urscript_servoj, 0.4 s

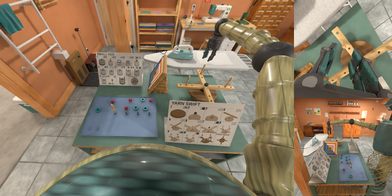R joints 101 29 59 36 116 84 -123, 1015 -458 1069, 0 0 -100, -81 -58 0, 40. Torso joints 721. Base. Head 3 50. Camera 128 3 1565, 64 4 -77, 6 -100 0
servoj([1.7616, 0.5084, 1.0374, 0.6283, 2.0228, 1.4575, -2.1429])
rq_move(164)
set_torso([0.721])
set_base([0.000, 0.000, 0.0000])
set_head([0.0573, 0.8749])

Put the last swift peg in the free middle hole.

servoj([1.9052, 0.5778, 0.9954, 0.9741, 2.0167, 1.4290, -2.0045])
set_torso([0.720])
set_base([0.000, 0.000, -0.0004])
